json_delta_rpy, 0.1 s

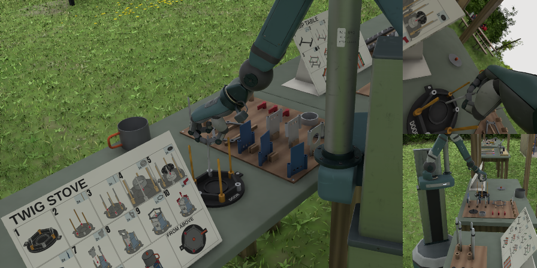R 63 507 134, 6 10 -99, -5 99 10, 0, tips 18 37 107, 19 53 108, 7 45 63. Base. Camera -865 66 737, 78 38 -49, 39 -92 -10

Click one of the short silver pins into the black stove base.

{"arm": {"position": {"x": -10.5, "y": -1.4, "z": 0.2}, "rotation": {"roll": 0.0, "pitch": -0.1, "yaw": 0.9}}}
